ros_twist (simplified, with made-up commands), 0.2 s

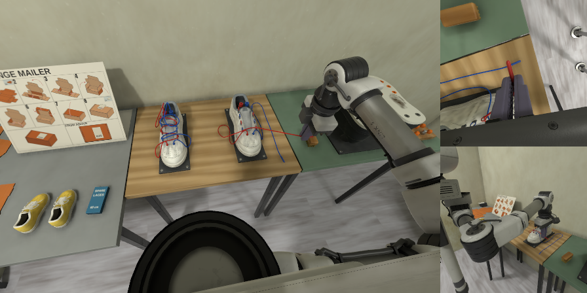R 573 -339 161, 7 -1 -100, -99 11 -7, 4. Base. Head -9 54. Camera 243 -12 614, 59 -10 -80, -16 -99 0

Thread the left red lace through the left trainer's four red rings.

twist: {linear: {x: -0.006, y: -0.147, z: 0.278}, angular: {x: -0.03, y: -0.22, z: 0.34}}
gripper: {position: 0.000}
cmd_vel: {linear: {x: 0.000, y: 0.000}, angular: {z: 0.00}}
head: {pan: 0.00, tilt: 0.00}
